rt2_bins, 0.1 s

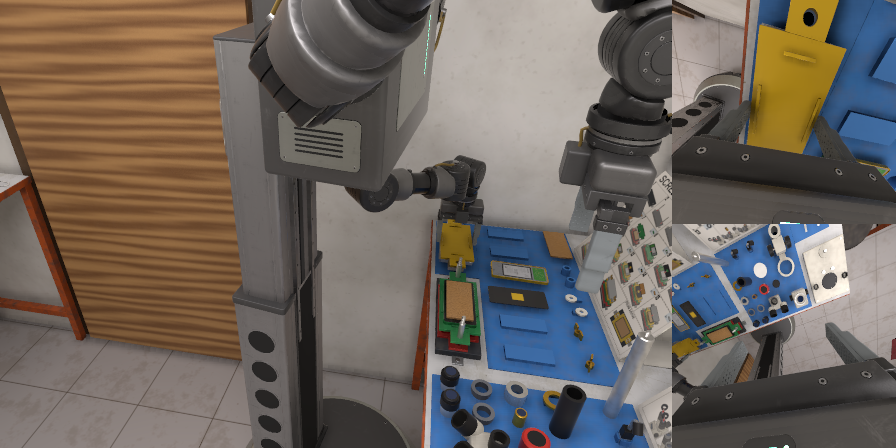R 380 -240 481, 0 0 -100, 0 -100 0, 110. L 214 439 33, 0 1 -100, 99 17 0, 87. Base. Camera 267 -738 775, -28 80 -53, 94 34 1

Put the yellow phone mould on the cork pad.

0 128 128 128 128 128 128 0 128 128 129 128 128 128 74 128 128 128
